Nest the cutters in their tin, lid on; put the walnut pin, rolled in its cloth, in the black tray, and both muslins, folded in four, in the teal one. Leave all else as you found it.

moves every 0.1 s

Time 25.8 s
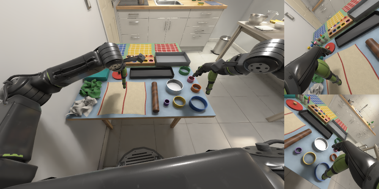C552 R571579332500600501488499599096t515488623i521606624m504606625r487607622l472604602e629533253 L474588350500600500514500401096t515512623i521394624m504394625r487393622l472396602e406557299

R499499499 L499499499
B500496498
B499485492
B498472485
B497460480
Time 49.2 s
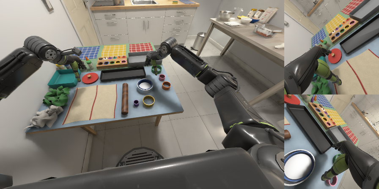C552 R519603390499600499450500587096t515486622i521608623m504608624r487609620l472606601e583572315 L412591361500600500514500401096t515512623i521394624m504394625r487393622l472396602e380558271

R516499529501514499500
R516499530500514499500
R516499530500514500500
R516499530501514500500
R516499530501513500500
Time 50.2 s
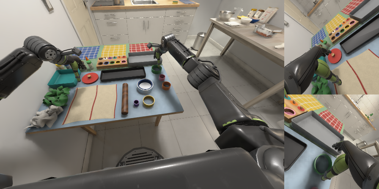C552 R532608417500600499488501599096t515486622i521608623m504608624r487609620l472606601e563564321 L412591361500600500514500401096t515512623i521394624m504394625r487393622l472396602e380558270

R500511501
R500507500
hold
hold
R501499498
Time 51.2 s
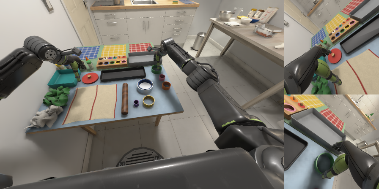C552 R532612416500600500488500599096t516489623i521604624m504606625r488605621l472602603e563566321 L412591361500600500514500401096t515512623i521394624m504394625r487393622l472396602e380558271

R503513493t499499500m500498501
R502516495e503506498
R501516497
R501512498
R500508498
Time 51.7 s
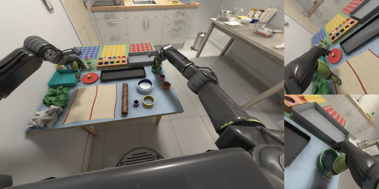C552 R533621415500600500488500599096t515489623i521604624m504605625r488605621l473601604e565570320 L412591361500600500514500401096t515512623i521394624m504394625r487393622l472396602e380558271

hold
hold
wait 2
R501499499t500506501i500495501m500496500r500496500l500496502
Rt500515501i500485501m500488500r500487500l500491504
Rt500514501m500488500r500487500l500495502
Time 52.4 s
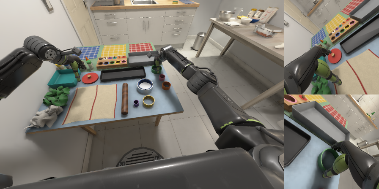C552 R533621415500600500488500599089t515495624i521598625m504600625r488600621l473596607e565570320 L412591361500600500514500401096t515512623i521394624m504394625r487393622l472396602e380558271

Rt500505500i500495500m500489500r500495500l499496502
Rm499500500r500495500l499499501
Rt500508501i500496501m499500500
Rt500515501i500493501m500499500
Rt501518501i500490501m501496500
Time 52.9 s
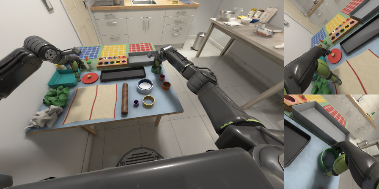C552 R533621415500600500488500599080t515500624i521594625m504595625r488590621l473589609e565570320 L412591361500600500514500401096t515512623i521394624m504394625r487393622l472396602e380558271

hold
Ri499489501m501495500r500499500
Rm500495500
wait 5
R501496498
R501493498
R501490498
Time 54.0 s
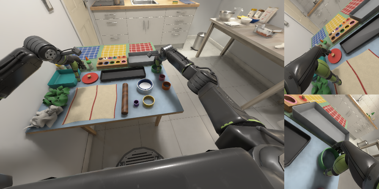C552 R533621415500600500488500599079t515500624i521594625m504595625r488590621l473589609e565570320 L412591361500600500514500401096t515512623i521394624m504394625r487393622l472396602e380558271

R501486498
R501482498
R501479498
R500477496
R498476493t500516501
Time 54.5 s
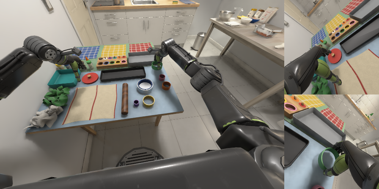C552 R533611414500600500488500599079t515500624i521594625m504595625r488590621l473589609e568567320 L412591361500600500514500401096t515512623i521394624m504394625r487393622l472396602e380558271

R495481487500497500500
R492488482500493500500
R490495478499492500500
R488498474499491500500
R487498473500491501500
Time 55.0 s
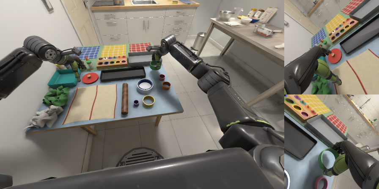C552 R528605404500600500476500597079t515500625i521594625m504595625r488590621l473589609e576569318 L412591361500600500514500401096t515512623i521394624m504394625r487393622l472396602e380558271

R487499473500491501500e515505494
R487499474500491500500
R487499474499491500500
R487499473499491500500
R487499473500491500500
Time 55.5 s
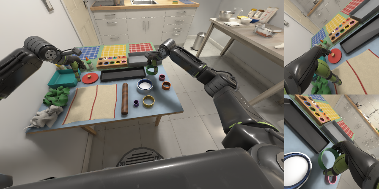C552 R521605392500600500462500592079t515500625i521594625m504595625r488590621l473589609e583572315 L412591361500600500514500401096t515512623i521394624m504394625r487393622l472396602e380558271

R487499473500491501500
R487498474499491501500
R487499474499491500500
R487499474500491500500
R487499474500491500500
